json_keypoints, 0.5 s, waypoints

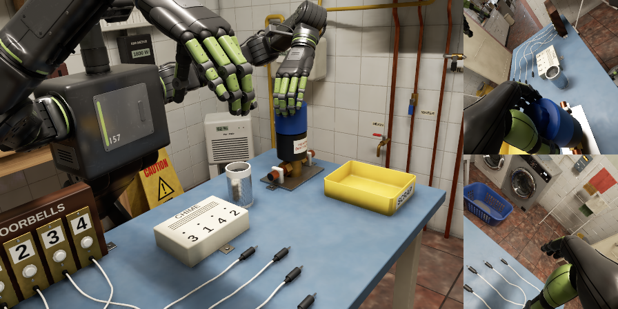R 578 -201 322, 0 0 -100, 100 0 0, 96, tips 15 -12 123, 21 106 124, 4 106 125, -13 107 122, -28 104 102. L 456 221 190, -1 0 -100, -9 100 0, 78, tips 15 -1 126, 21 -94 125, 4 -93 126, -12 -90 122, -28 -92 108. Base. Camera 888 -551 430, -59 72 -38, 80 60 -9
{"right": {"points": [578.1, -201.4, 441.8, 519.8, -201.5, 322.0, 635.8, -201.5, 321.6], "thumb": [15.0, -12.0, 123.1], "index": [21.1, 105.6, 124.2], "middle": [4.0, 106.3, 125.3], "ring": [-12.5, 106.7, 121.6], "little": [-28.1, 104.4, 102.2]}, "left": {"points": [456.7, 222.0, 309.9, 451.3, 270.1, 189.7, 460.3, 172.8, 190.1], "thumb": [15.1, -1.2, 126.1], "index": [21.1, -94.3, 125.4], "middle": [4.3, -93.5, 125.5], "ring": [-12.5, -90.1, 122.0], "little": [-27.9, -91.8, 108.1]}, "base": [0.0, 0.0, 0.000]}

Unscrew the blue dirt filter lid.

{"right": {"points": [578.0, -200.0, 442.0, 519.6, -200.2, 322.2, 635.6, -200.2, 321.8]}, "left": {"points": [457.0, 223.2, 309.5, 449.9, 261.6, 189.5, 462.2, 184.6, 189.5], "thumb": [18.9, -76.4, 110.3], "index": [20.3, -76.7, 126.7], "middle": [4.2, -83.5, 124.5], "ring": [-11.9, -88.5, 121.7], "little": [-27.8, -92.6, 108.1]}, "base": [0.0, 0.1, 0.001]}
